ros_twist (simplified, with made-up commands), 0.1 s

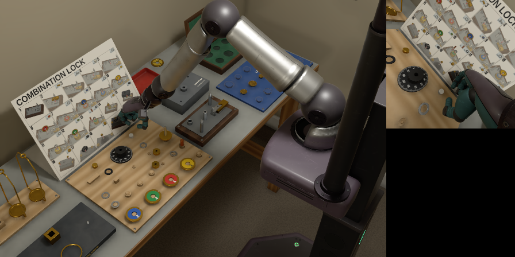R 645 122 41, 0 0 -100, 97 25 0, 13, tips 17 27 106, 17 67 108, 6 44 74, -10 40 66, -21 39 59. Base. Camera -231 985 1272, 41 -57 -71, -81 -59 0

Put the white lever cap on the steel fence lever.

twist: {linear: {x: 0.000, y: 0.000, z: 0.000}, angular: {x: 0.00, y: 0.00, z: 0.00}}
gripper: {position: 0.013}
thumb: {thumb_x: 0.000, thumb_y: 0.000, thumb_z: 0.000}
index: {index_x: 0.000, index_y: 0.000, index_z: 0.000}
middle: {middle_x: 0.000, middle_y: 0.000, middle_z: 0.000}
ring: {ring_x: 0.000, ring_y: 0.000, ring_z: 0.000}
little: {little_x: 0.000, little_y: 0.000, little_z: 0.000}
cmd_vel: {linear: {x: 0.000, y: 0.000}, angular: {z: 0.00}}
